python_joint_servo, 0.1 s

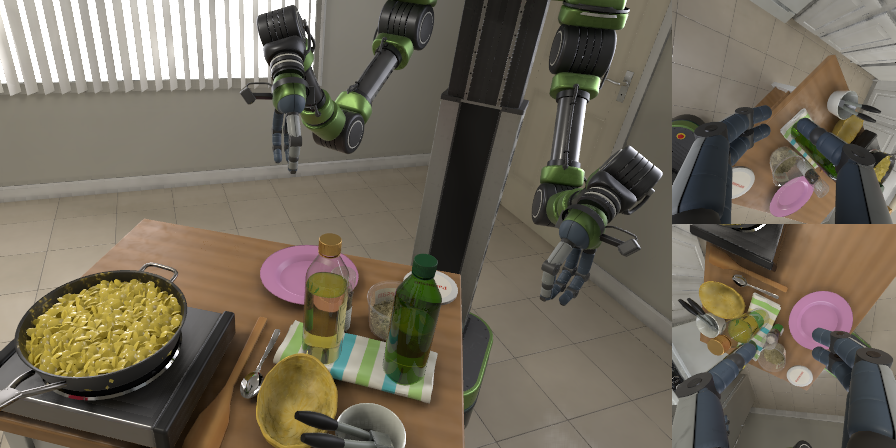R joints 7 50 94 -145 102 -28, 712 -216 345, 16 10 -98, -73 -66 -19, 62, tips 0 -40 145, 12 39 147, -12 39 147. L joints 15 28 106 37 -79 144, 694 288 226, 41 -10 -91, 78 -48 40, 28, tips 0 23 145, 12 -22 147, -12 -22 147. Torso joints 624. Camera 1449 206 725, -79 -34 -52, -43 90 7
right.servo_j([0.120, 0.880, 1.639, -2.522, 1.776, -0.494])
right.gripper.move(0.062)
right.move_thumb(0.000, -0.040, 0.145)
right.move_index(0.012, 0.039, 0.147)
right.move_middle(-0.012, 0.039, 0.147)
left.servo_j([0.262, 0.481, 1.857, 0.637, -1.376, 2.521])
left.gripper.move(0.028)
left.move_thumb(0.000, 0.023, 0.145)
left.move_index(0.012, -0.022, 0.147)
left.move_middle(-0.012, -0.022, 0.147)
torso.move(0.624)

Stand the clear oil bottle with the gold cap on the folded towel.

finish()
